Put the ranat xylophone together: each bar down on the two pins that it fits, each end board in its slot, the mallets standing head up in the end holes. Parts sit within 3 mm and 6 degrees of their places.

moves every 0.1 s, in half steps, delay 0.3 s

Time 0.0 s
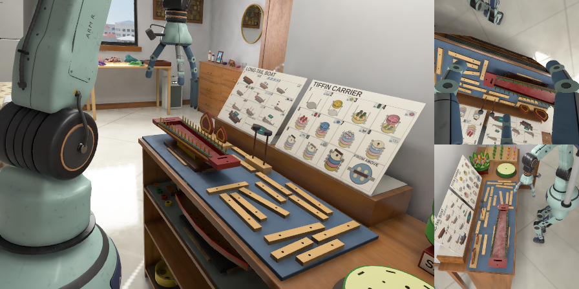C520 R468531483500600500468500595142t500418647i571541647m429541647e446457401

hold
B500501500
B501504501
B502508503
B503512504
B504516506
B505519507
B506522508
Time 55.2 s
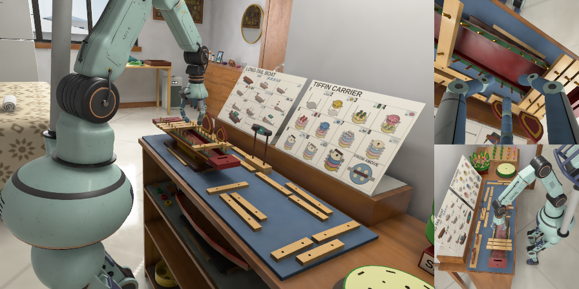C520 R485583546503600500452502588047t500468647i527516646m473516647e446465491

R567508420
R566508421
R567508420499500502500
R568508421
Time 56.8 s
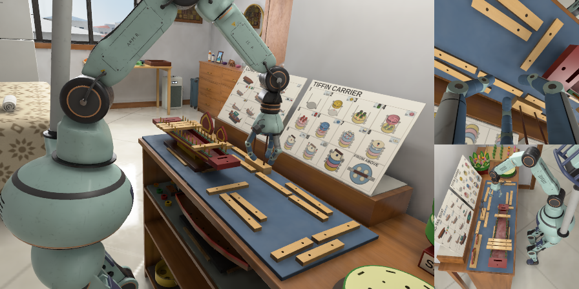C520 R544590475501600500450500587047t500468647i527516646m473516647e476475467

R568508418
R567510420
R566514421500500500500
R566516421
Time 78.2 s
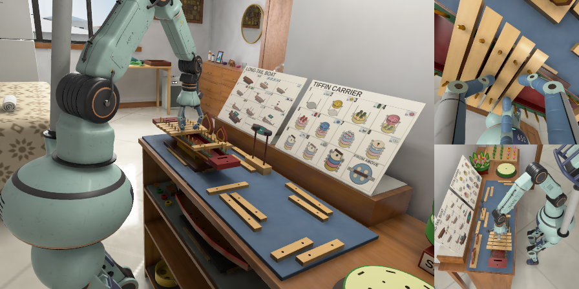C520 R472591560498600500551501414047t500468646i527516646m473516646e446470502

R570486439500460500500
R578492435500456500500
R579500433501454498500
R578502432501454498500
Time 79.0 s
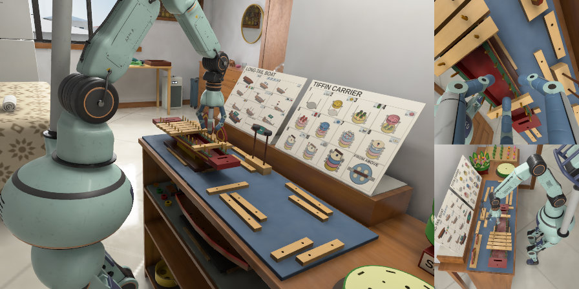C520 R500587536498600500589502454047t500468646i527516646m473516646e454468489

R577512434499454497500
R577518434499456497500
R574530437498458499500
R571542442498460499500
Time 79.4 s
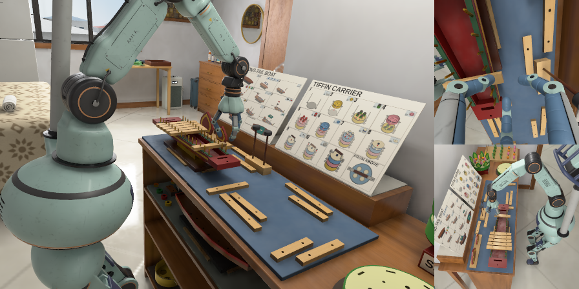C520 R518588521499600501599501487047t500468646i527516646m473516646e462470485

R562558448499464497500
R547572459499472497500
R528576473498482499500
R513566487498490499500
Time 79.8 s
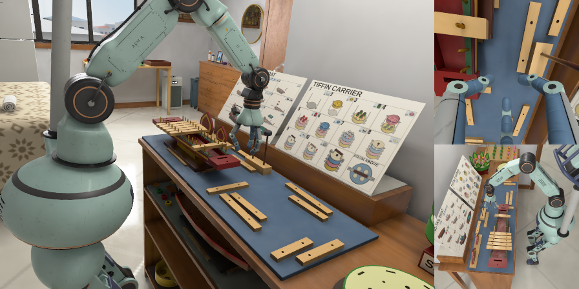C520 R533598508499600500598500517047t500468646i527516646m473516646e474478482

R504544498
R500518500501500498500
hold
hold
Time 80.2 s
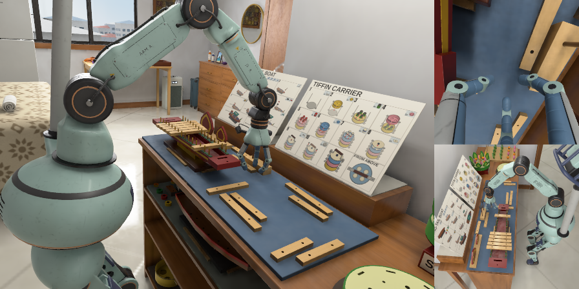C520 R537611505499600499596501526047t500468646i527516646m473516646e482486483

hold
hold
hold
hold
R500512500
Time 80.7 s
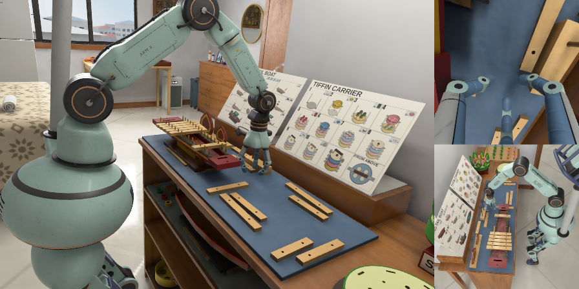C520 R537612505500600500597500526047t500468646i527516646m473516646e482486483

R500522500
R500522500
R500518500
R494512508
R489504519
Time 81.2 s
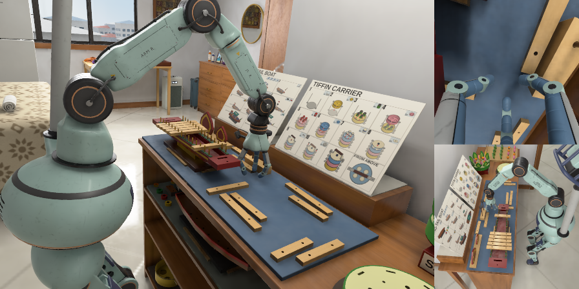C520 R537615505500600500597500526047t500468646i527516646m473516646e483488484

R484500528
R483500532i501500501
R482500534
R482500534
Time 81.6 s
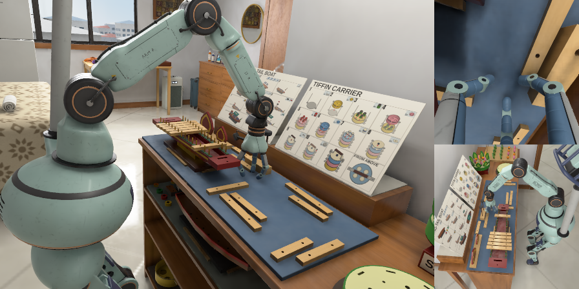C520 R535617508500600500597500526047t500468646i526516646m473516646e483489486

R482500534
R482500534
R485500526
R490500518
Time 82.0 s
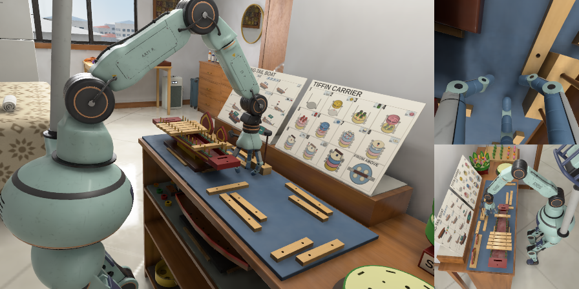C520 R532617515500600500597500526047t500468646i526516647m473516646e481488489

R496500509
hold
R500488500i502500500
R501472498
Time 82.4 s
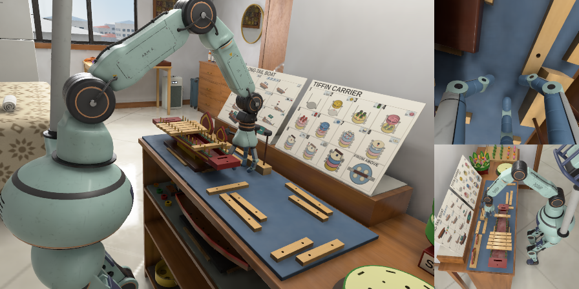C520 R529617520500600500597500526047t500468646i527516647m473516646e479488492

R501448498i501500500
R498426499
R499408502i499500500
R499400504
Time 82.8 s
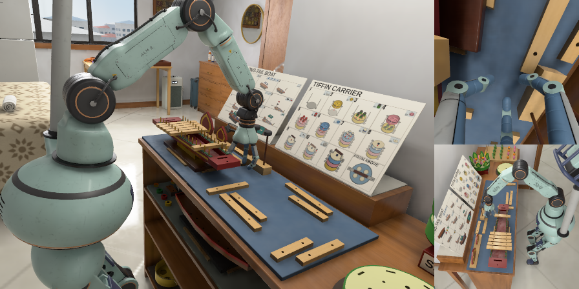C520 R529610520500600500597500526048t500468646i528516647m473516646e477485490

R500398514499498502500
R496404527499494502500
R493418546500490500500
R490436568500488500500
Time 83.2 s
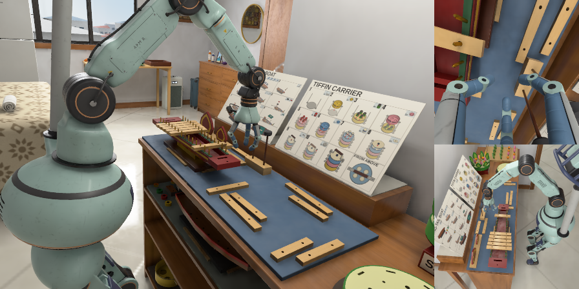C520 R529589521500600500596500527047t500468646i527516647m473516646e468475486

R488468586499486502500
R488500593499484502500
R490536583500484500500
R492568562501488498500
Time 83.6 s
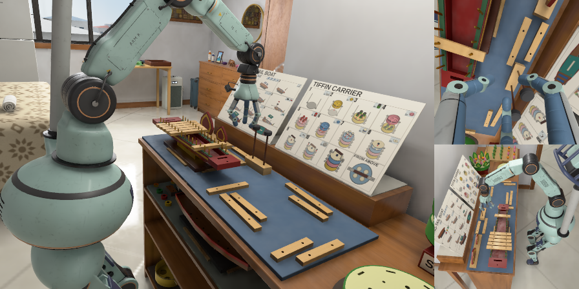C520 R526575535500600500594500535047t500468646i527516647m473516646e464473489

R495590535
R498596513502498501500
R499602502
R500598500
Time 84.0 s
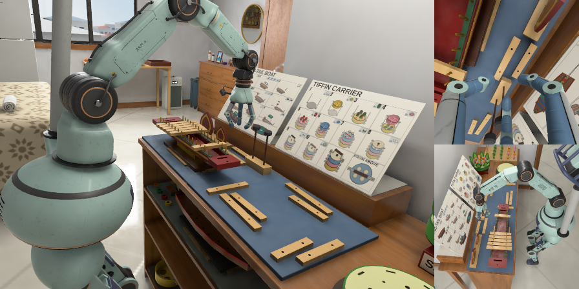C520 R525588549500600499590500543047t500468646i527516647m473516646e468482499

R500578500501500498500
R498558499
R498528499
hold
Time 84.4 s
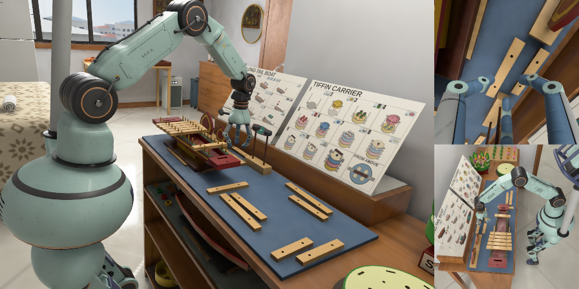C520 R525608549500600499590501544047t500468646i527516647m473516646e474492504

R501500498
hold
hold
hold
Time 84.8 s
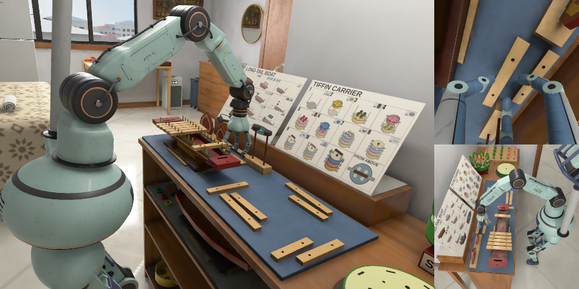C520 R524612549500600500590500544047t500468646i527516647m473516646e475494505

R497502501500494500500
R494506501500490500500
R496512499
R498520499
R500520500
